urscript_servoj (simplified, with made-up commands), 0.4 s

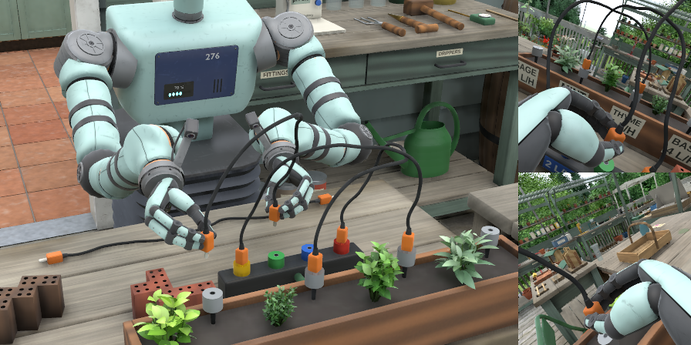R joints 71 17 5 69 11 -61 111, 821 -219 195, 80 49 -34, 53 -85 3, 10, tips 13 25 105, 20 48 105, 8 47 106. L joints 65 21 -40 98 19 -82 151, 661 -35 123, 58 -71 -39, -78 -62 -2, 10, tips 13 -26 104, 19 -49 105, 6 -49 105. Torso joints 151. Camera 1627 -474 684, -84 35 -42, 38 92 1
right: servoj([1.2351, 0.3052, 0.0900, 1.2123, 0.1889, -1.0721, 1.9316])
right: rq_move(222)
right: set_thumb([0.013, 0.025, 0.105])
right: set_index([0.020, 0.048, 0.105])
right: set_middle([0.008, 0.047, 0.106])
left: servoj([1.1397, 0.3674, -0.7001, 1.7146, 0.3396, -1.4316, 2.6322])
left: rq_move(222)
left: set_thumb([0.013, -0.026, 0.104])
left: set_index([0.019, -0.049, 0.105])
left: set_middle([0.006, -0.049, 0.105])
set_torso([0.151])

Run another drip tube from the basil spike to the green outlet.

right: servoj([1.2997, 0.2994, 0.0825, 1.0307, 0.0731, -0.9122, 2.0057])
right: rq_move(255)
right: set_thumb([0.015, 0.045, 0.098])
right: set_index([0.018, 0.039, 0.102])
right: set_middle([0.004, 0.036, 0.100])
left: servoj([1.1315, 0.2978, -0.6640, 1.5944, 0.2179, -1.3065, 2.6221])
left: rq_move(255)
left: set_thumb([0.014, -0.046, 0.097])
left: set_index([0.018, -0.040, 0.102])
left: set_middle([0.004, -0.038, 0.100])
